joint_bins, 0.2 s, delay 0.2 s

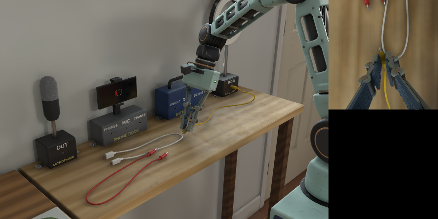R joints 13 21 3 106 23 59 -127, 489 21 47, 1 36 -93, 97 23 11, 11. Torso joints 248. Base. Camera -254 838 575, 66 -64 -40, -70 -72 -1

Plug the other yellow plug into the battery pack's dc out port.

127 121 118 132 130 119 169 0 128 128 128 128
